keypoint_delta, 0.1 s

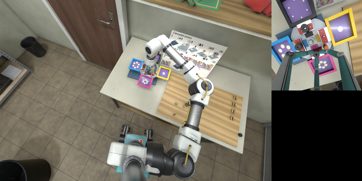R 100 853 488, 1 100 0, 31 -1 -95, 21, tips 0 -18 198, 15 6 198, -14 8 198. Base. Camera 958, 0 93 36, 100 0 0

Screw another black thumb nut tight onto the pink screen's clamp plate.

R499501500520500486477501515t500513496i485491494m513489494 B500500500
